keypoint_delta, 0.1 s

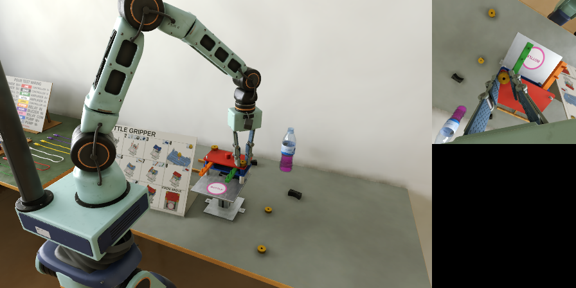R 93 505 860, 0 100 0, -95 0 -30, 24. Base. Camera 743, 0 46 89, 100 0 0

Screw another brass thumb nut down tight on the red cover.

R499500499492500480509500520 B500500500
